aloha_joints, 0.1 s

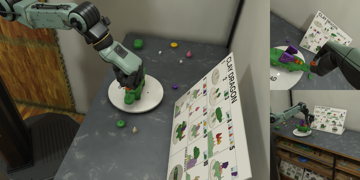R joints 53 6 98 6 -67 -9, 437 -404 151, 0 0 -100, 72 -69 0, 9, tips 19 37 148, 21 76 150, 8 55 75, -14 52 67. Torso joints 824. Base. Camera 251 -992 715, 24 68 -69, 94 -34 -1
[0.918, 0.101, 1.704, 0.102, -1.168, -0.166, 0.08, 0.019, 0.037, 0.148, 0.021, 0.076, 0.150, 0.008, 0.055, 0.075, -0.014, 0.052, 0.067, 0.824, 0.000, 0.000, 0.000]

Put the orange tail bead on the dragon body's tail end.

[0.918, 0.099, 1.698, 0.102, -1.159, -0.166, 0.00, 0.022, 0.049, 0.145, 0.023, 0.065, 0.147, 0.008, 0.055, 0.075, -0.014, 0.051, 0.067, 0.824, 0.000, 0.000, 0.000]
